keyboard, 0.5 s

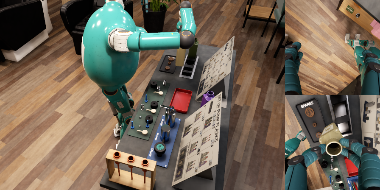R 264 833 1397, 3 100 -2, 85 -3 -52, 26, tips 0 -21 145, 12 22 146, -12 23 146. L 22 780 1826, 0 100 -1, 18 0 -98, 126, tips 0 75 145, 12 -74 147, -12 -74 147. Base. Camera 1866, 0 69 73, 100 0 0

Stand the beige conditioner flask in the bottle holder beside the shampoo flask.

R> d40 f1 w22 q34 x15
